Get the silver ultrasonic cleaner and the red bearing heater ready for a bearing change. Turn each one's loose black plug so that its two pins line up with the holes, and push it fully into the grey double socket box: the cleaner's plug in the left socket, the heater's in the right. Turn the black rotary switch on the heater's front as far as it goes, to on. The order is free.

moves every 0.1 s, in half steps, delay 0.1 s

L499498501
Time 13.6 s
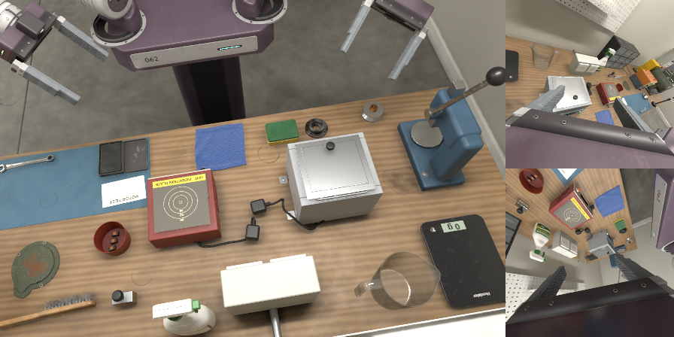C563 R413642375570567476525509596110e398576442 L552657391451556433413465535110e532587451

R501502499
R504506496501504499494
R521526486510512495500 L499500499
R543552471518524492487
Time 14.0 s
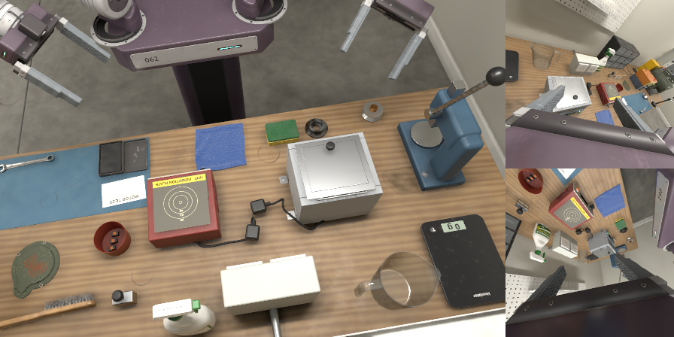C563 R414643375570567475527508596108e398576442 L552657391451556433413465535110e532587451

R562574459522532493500
R572586454527538495493
R576592456528538499500
R576594456527536506494
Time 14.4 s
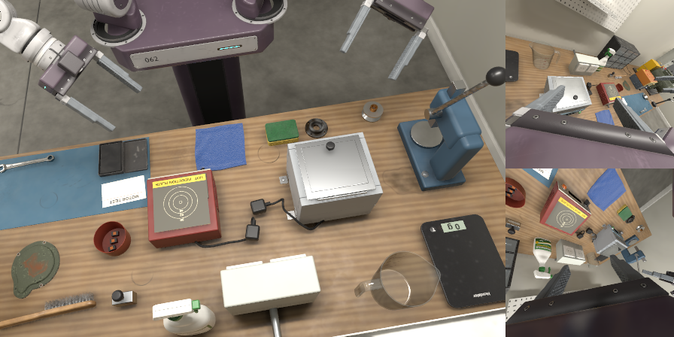C563 R430662365566570471551487585090e398577434 L552657391451556433413465535110e532587451

R576594456523536510500
R574596454520536513492
R579598453516538518500
R581600450511540521493
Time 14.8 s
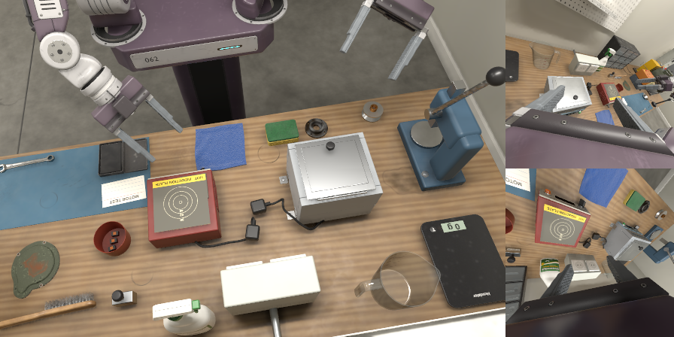C563 R447683355550580468573481566076e406582420 L552657391451556433413465535110e532587451

R581598450505542521500 L499498501
R580596451499542521493
R574590454494542521500
R574582454488544516500
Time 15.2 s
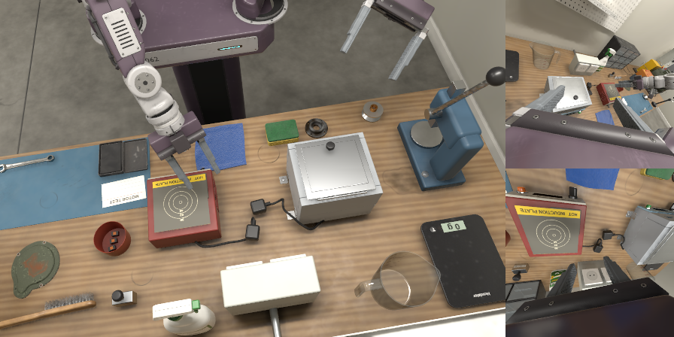C563 R463705345525587458591493541062e426594406 L552657391451556433413465535110e532587451

R577578451481546512494
R580580448473548508500
R577582454470550503495
R569576463469548496500
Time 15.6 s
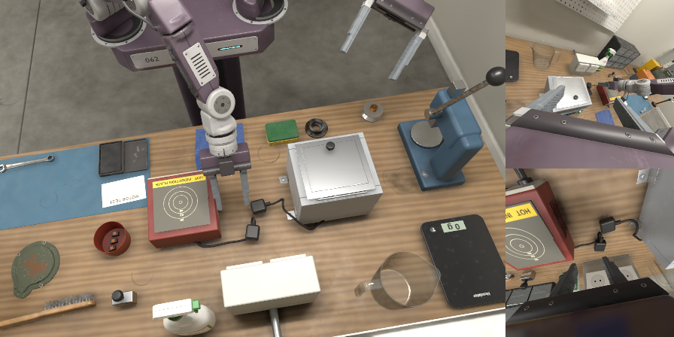C563 R480723335501580441600504507051e449618403 L552657391451556433413465535110e532587451

R550560475473538494500
R526534489483522495500
R508512497490508496500
hold
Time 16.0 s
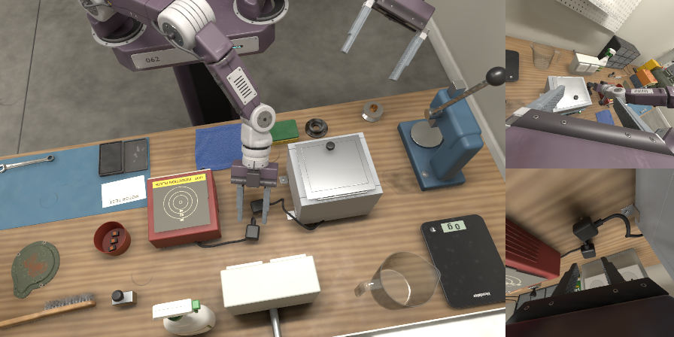C563 R487732331491572431599501488051e458635405 L552657391451556433413465535110e531587451

R499498501499500499500
hold
R500498500
hold
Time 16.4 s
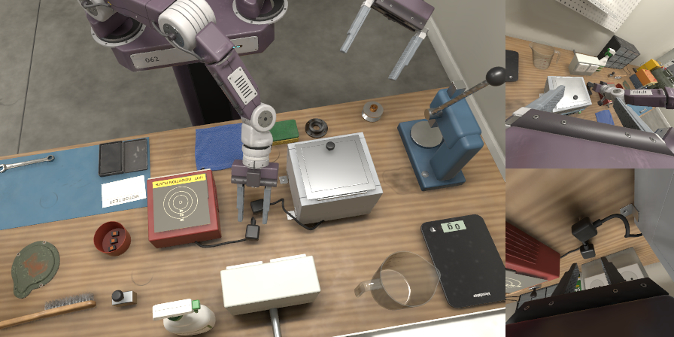C563 R487732331491572431599500488051e458636405 L552657391451556433413465535110e532587451

R497500500
R497504497
R497514492500500500497
R497528486
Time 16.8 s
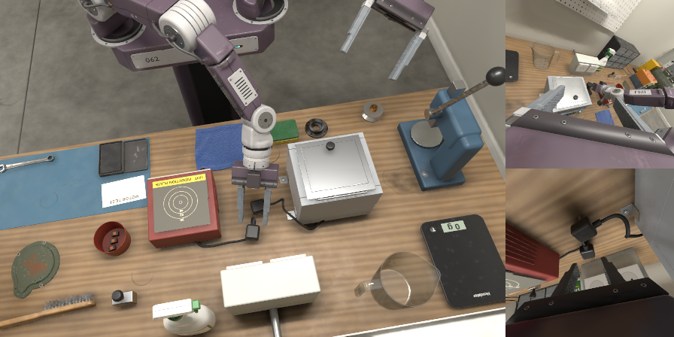C563 R487733331492572431599500488051e458636404 L552657391451556433413465535110e532587451

R495538482
R495540479
R496534483
R497522489500500497500
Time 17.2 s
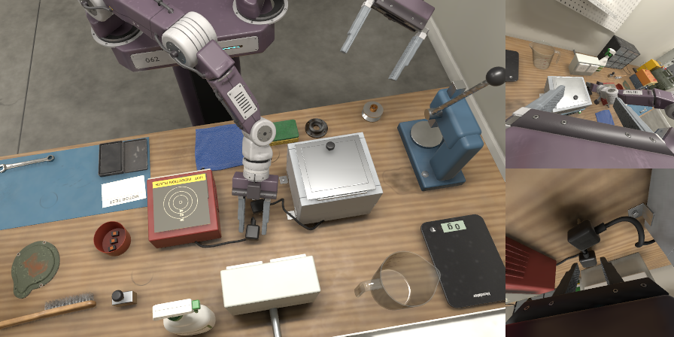C563 R486742326491572431599501488048e457647402 L552657391451556433413465535110e532587451

R496510496
R497502500
hold
R499498501500498500460
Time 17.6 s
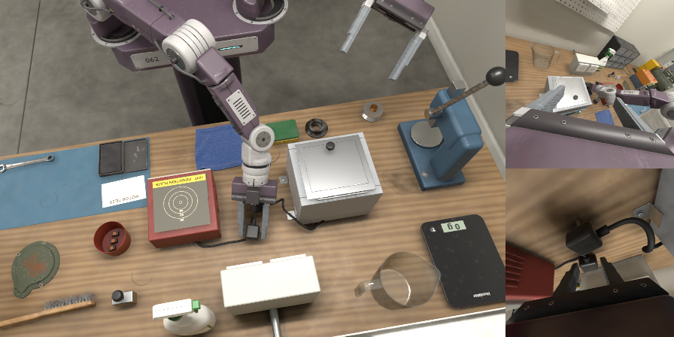C563 R486743325492572431599500488048e457649401 L552657391451556433413465535110e532587451

R499498501500498500460
R499498501499500499460
R499498501499500499465
R497498503500500500500
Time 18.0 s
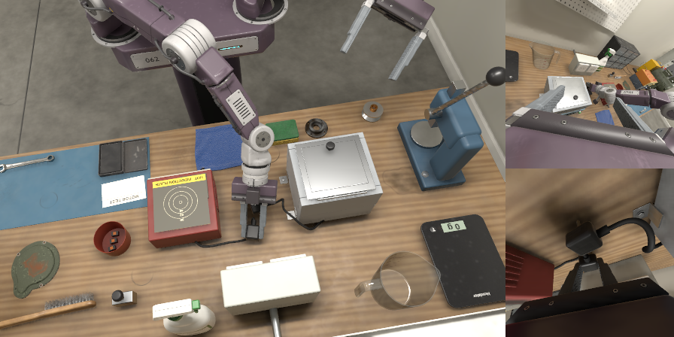C563 R486743325492572431599499488035e457649401 L552657391451556433413465535110e532587451

hold
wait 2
R499498501
hold
hold
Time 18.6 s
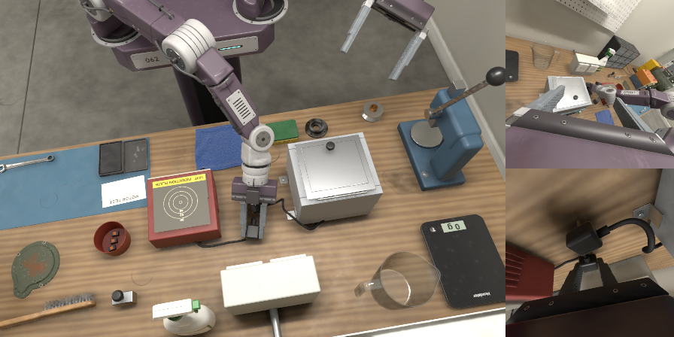C563 R486743325492572431599500488035e457649401 L552657391451556433413465535110e532587451

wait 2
R497496503
hold
R497496503
hold
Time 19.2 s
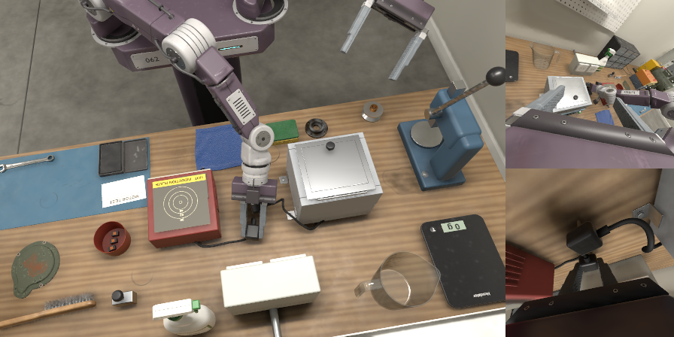C563 R486743325492572431599500488035e457649401 L552657391451556433413465535110e532587451

hold
R499492501
R497486500500496503500
R497472500500486511500
R496462499502474521500
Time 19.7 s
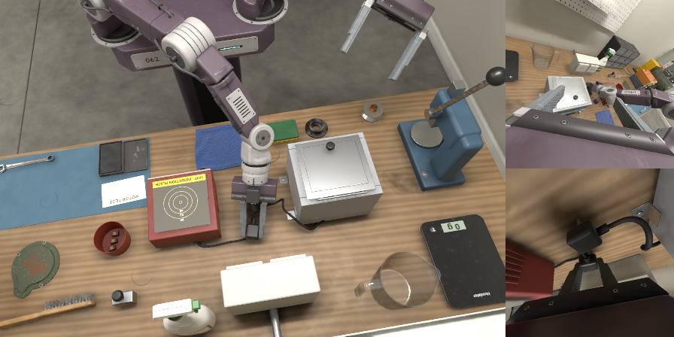C563 R486741325492572431600502491035e457645401 L552657391451556433413465535110e532587451

R491462498503456538500
R490468496504440552500
R491474492503430562500
R491476492504424566500
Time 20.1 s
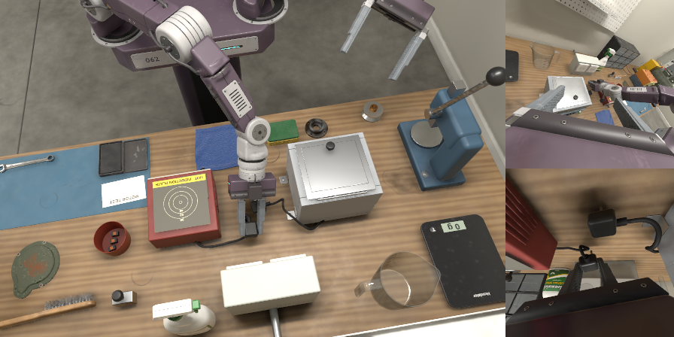C563 R485735325495572431594526520035e456639401 L552657391451556433413465535110e532587451

R491478492503424565500
R493480490501428564500
R491482489498430564500
R491484489498428564500
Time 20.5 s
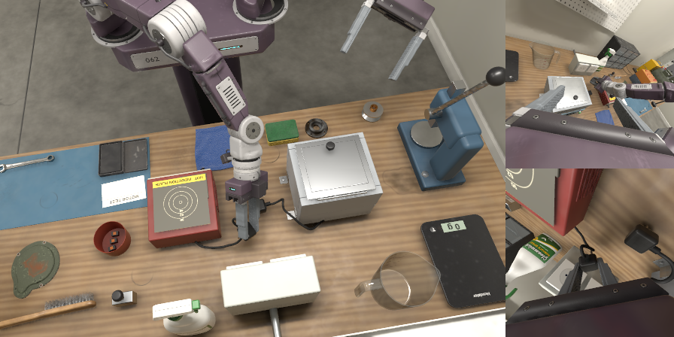C563 R484730322499571430541564565035e453634399 L552657391451556433413465535110e532587451

R492486488498428561500
R494486486497430562500
R494488486497430562500
R494488486494430563500
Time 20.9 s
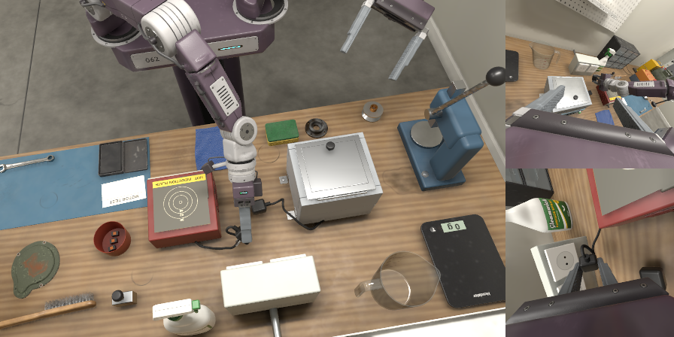C563 R483728319503571430481570569035e451632398 L552657391451556433413465535110e532587451

R494490483494426565500
R492492482493424567500
R494494480491426565500
R495496482490430564500
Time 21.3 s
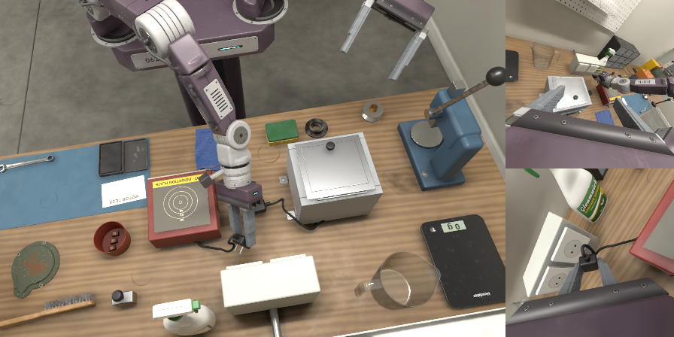C563 R482726316507570429421547540035e448631396 L552657391451556433413465535110e532587451

R496496483490436558500
R498496485491442551500
R500494489493460534500
R500492494495480517500
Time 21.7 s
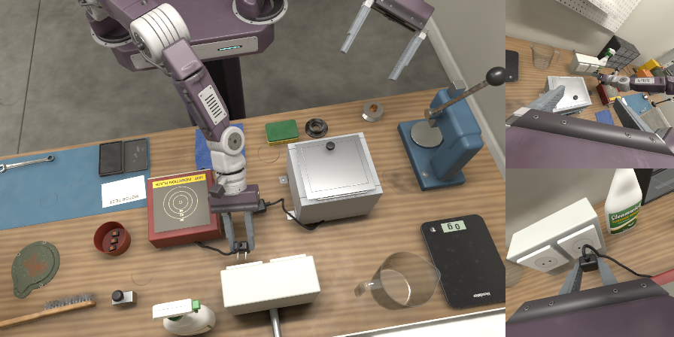C563 R481727312510570429401506491035e446632393 L552657391451556433413465535110e532587451

R503490497496490507500
hold
hold
R511490494496498499500
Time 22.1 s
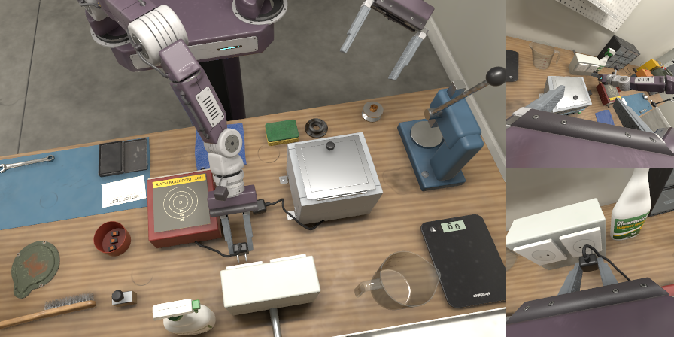C563 R480727311510570430401500486035e446632393 L552657391451556433413465535110e532587451

R515488489
R515488489
R514488488494496500500
R513486482
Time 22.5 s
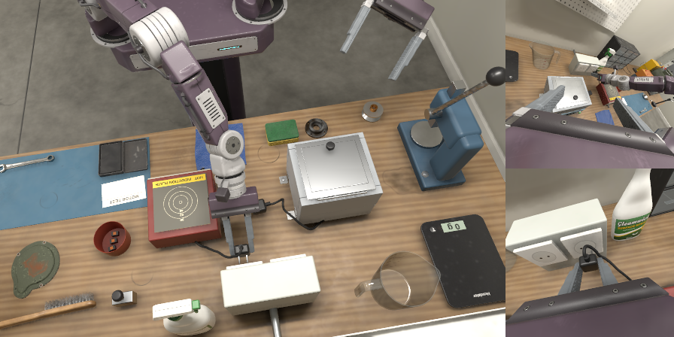C563 R481727310510570430401500486035e446633393 L552657390451556433413465535110e532587451

R515484478
R516484474494496497500
R517484470
R517484461490496499500
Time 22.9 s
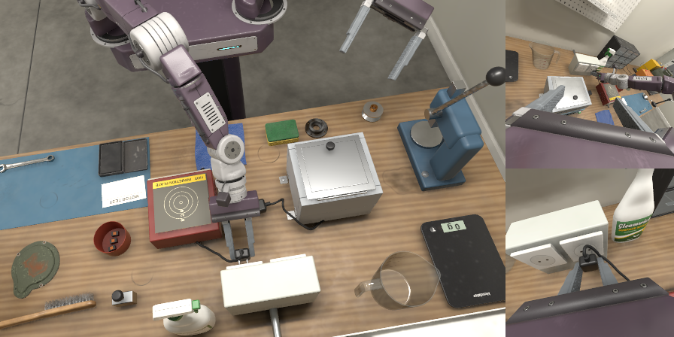C563 R481728308510571430401500486035e446636392 L551657391451556433413465535110e532587451

R519484450
R520484443489496498500
R502508489500500500500
R504510487
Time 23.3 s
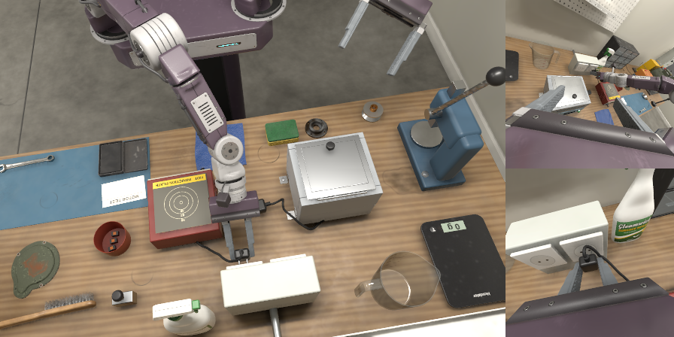C563 R481727308510570430401500486035e446638392 L551656392451555433413465535110e532588451

hold
R504494487 L499498504
hold
R502494489497500497500 L497498497
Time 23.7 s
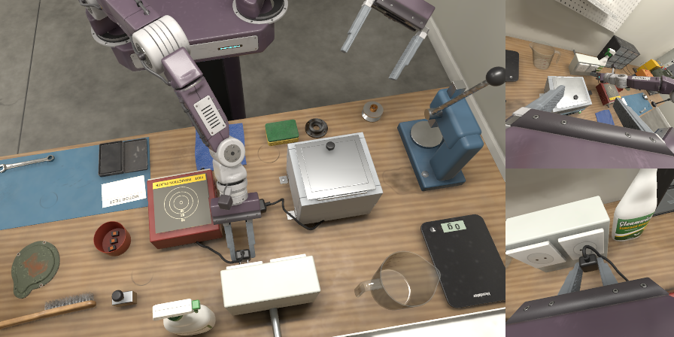C563 R481729308509572431401499486035e446638392 L552657391451556433413465535110e532587451

R501496490
L498500496
R500496494
hold
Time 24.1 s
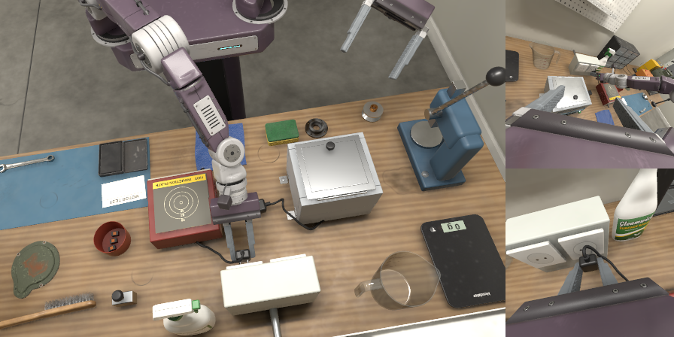C563 R481729308509572431401499486035e446637392 L552657391451556433413465535110e532587451

R500496497
R499496501
R498498509500506494500
R498498523501514487500
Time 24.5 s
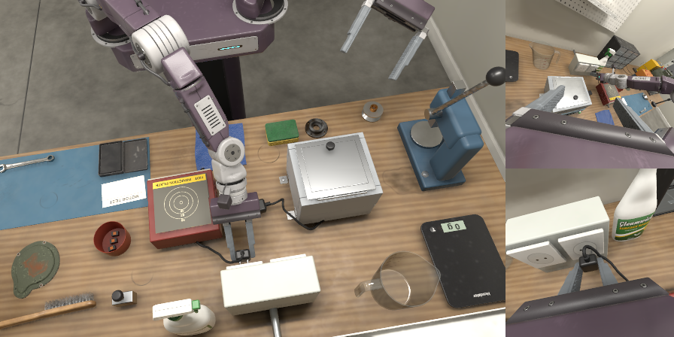C563 R481729308509571430401500486035e446637392 L552657390451556433413465535110e532587451

R496500531502526474500
R497500530505540459500
R500504524508552447500
R499504518507558442500
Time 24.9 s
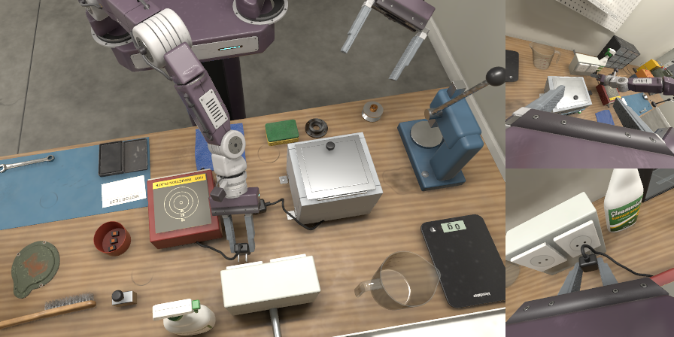C563 R481730313509571430402518504035e447634393 L552657391451556433413465535110e532587451

R499504516507560442500
R501504517509558440500
R499504518509558440500
R499504518509558440500
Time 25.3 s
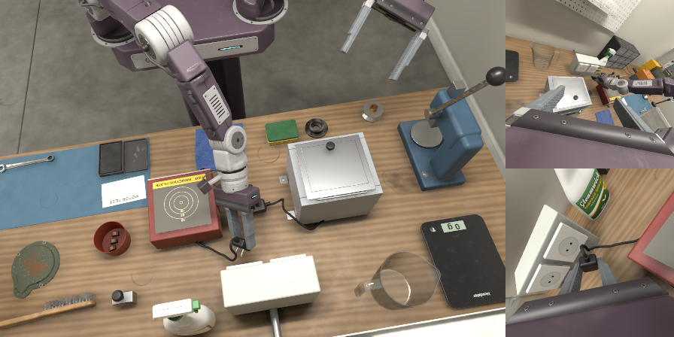C563 R482731316510571430428554544035e448633395 L552657390451556433413465535110e532587451

R501504517509560440500
R501504517509560440500
R501504517509558440500
R499504516507556442500
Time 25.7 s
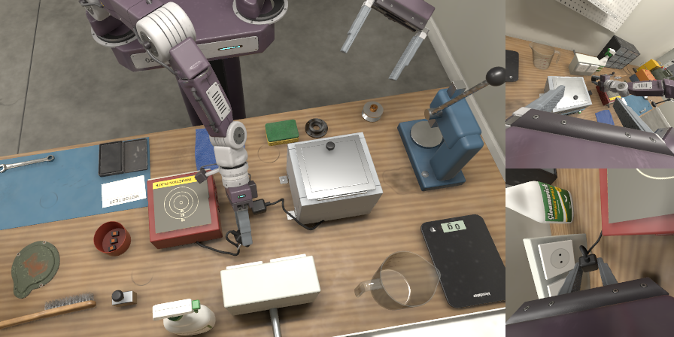C563 R483732320511571430489571570035e449633396 L552657391451556433413465535110e532587451

R499504516509554443500
R501502517510556442500
R501502517512558440500
R501504517510560439500
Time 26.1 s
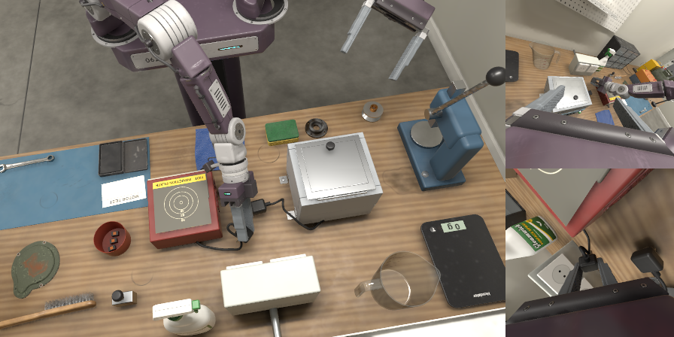C563 R483733323512571430539561569035e450632396 L552657391451556433413465535110e532587451

R501504517510558439500
R501504517512558440500
R501506517512554443500
R501512514511546450500
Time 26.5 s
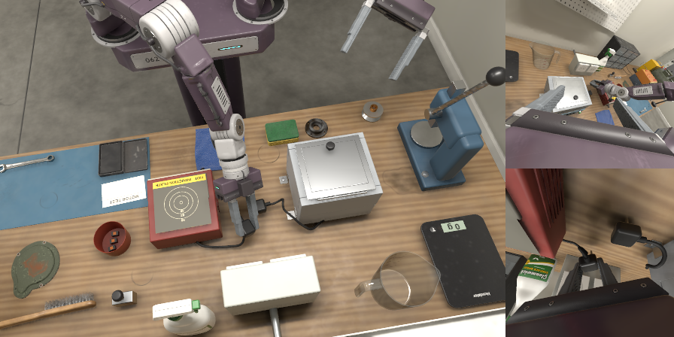C563 R484734326514571431585527545035e451632397 L552657391451556433413465535110e532587451

R499520513508534464500
R498526511505518480500
R499526507501508493500
R499516504500502497500
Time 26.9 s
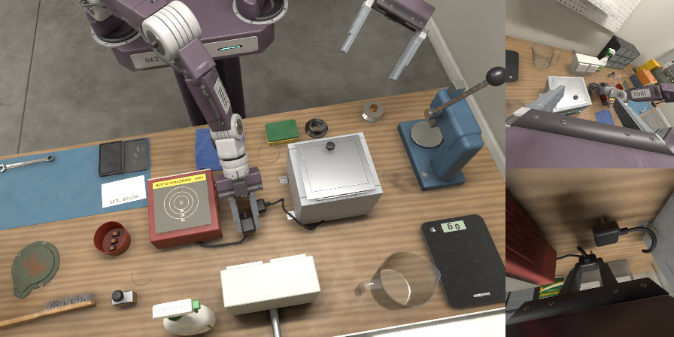C563 R484739329515571431598500522035e452636397 L552657391451556433413465535110e532587451

R499506504
hold
hold
R497500503
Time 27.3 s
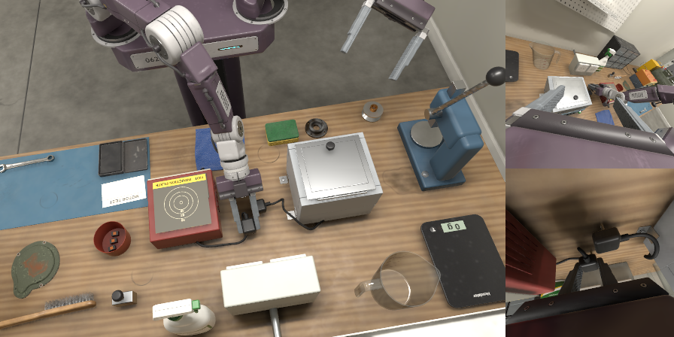C563 R484741329515571431598500521035e452637397 L552657391451556433413465535110e532587451

R496502504
R496506507503500500500
R496506507
R497506503500500500512
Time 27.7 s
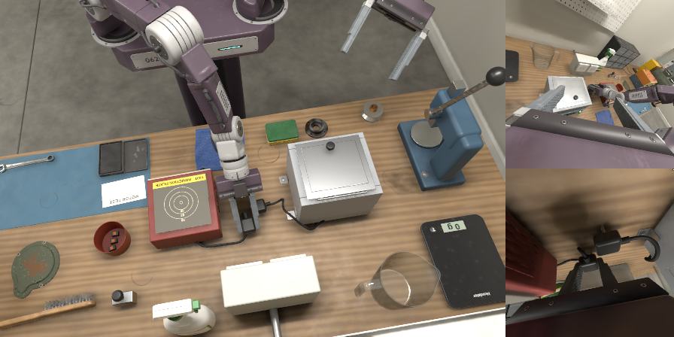C563 R484742330515572432598500521035e452637397 L552657391451556433413465535110e532587451

R499504501
hold
hold
hold
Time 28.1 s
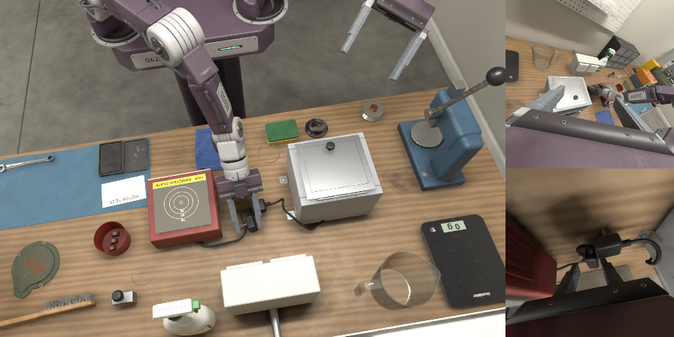C563 R484743330515571432598500522047e452638397 L552657391451556433413465535110e532587451

hold
hold
hold
R497502503504498501500
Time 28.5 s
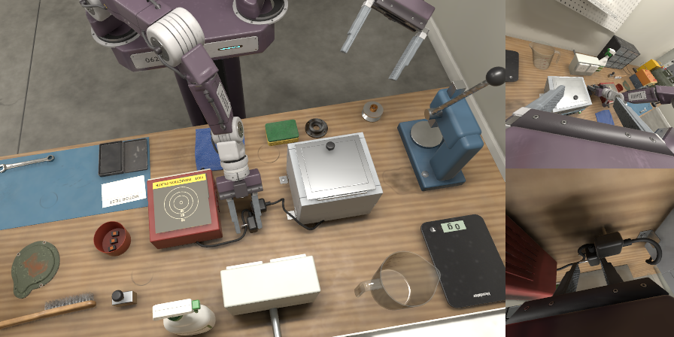C563 R484743330515571432598500522047e452638397 L552657391451556433413465535110e532587451

R499506507511496502500
R499506507513496504500
R499506507511496502500
hold
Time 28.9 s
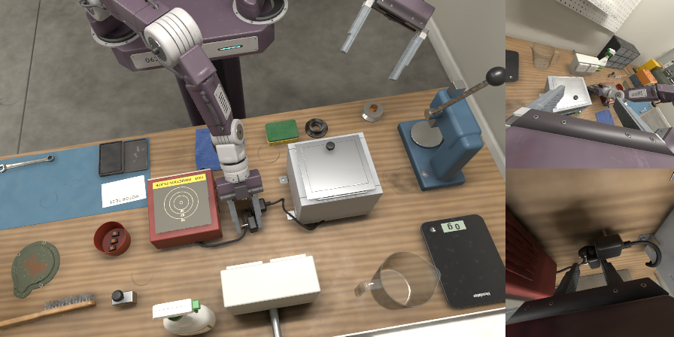C563 R484745331515577438597500524047e451637396 L552657391451556433413465535110e532587451

R497500503503498500500
hold
R497498503500500500490
hold
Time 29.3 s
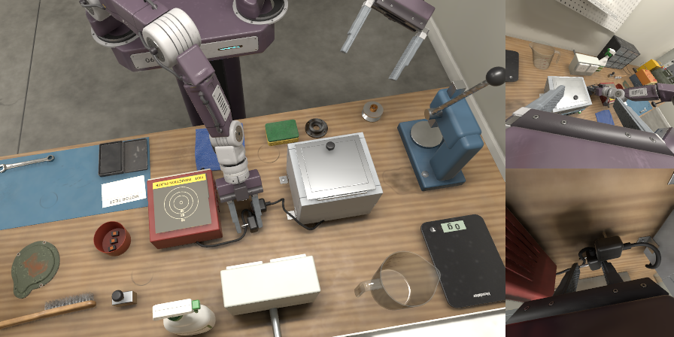C563 R484745331516578439597500525047e451637396 L552657391451556433413465535110e532587451

hold
hold
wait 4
R497496497
R497494492500504500500
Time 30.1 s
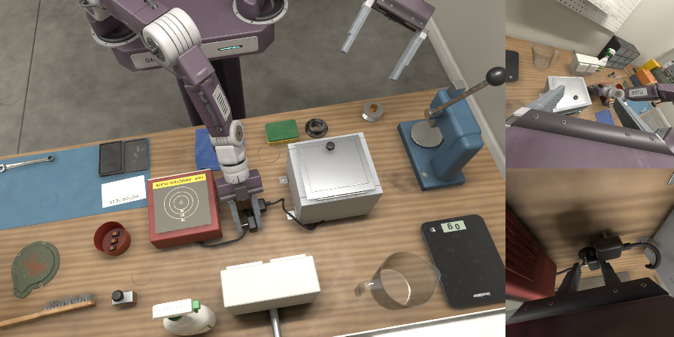C563 R484745331516578439597500525042e451637396 L552657391451556433413465535110e532587451

R496492483499512499500
R498490476497522500500
R499490475497534500500
R502494480499542499500 L497498503
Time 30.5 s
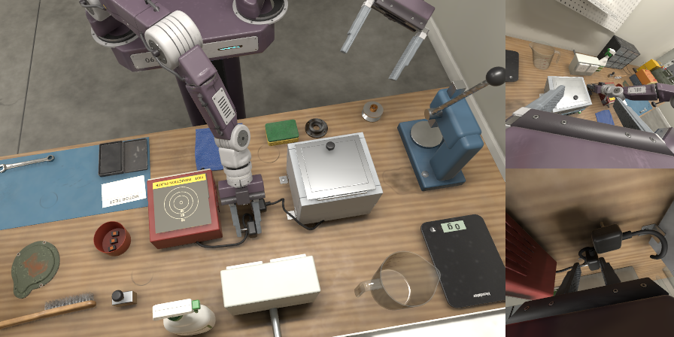C563 R484743326506577437600500510042e452640397 L552657391451556433413465535110e532587451

R502500489500546500500
R501506499500544500500
R500508506501530499500
R499506504501514499500
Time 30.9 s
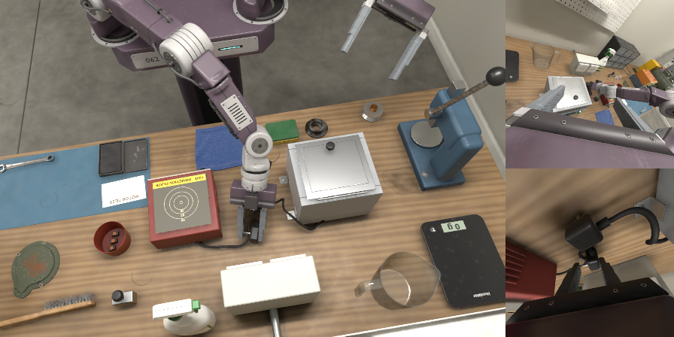C563 R485744324488577438598500480042e456652400 L552657391451556433413465535110e532587451

hold
R497498503500500500510
hold
hold
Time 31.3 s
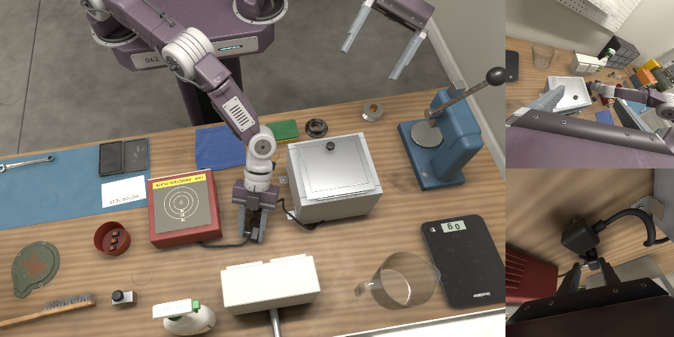C563 R485745325487578439598500479042e456654400 L552657391451556433413465535110e532587451

hold
hold
hold
R499492501
R497482503500500500503
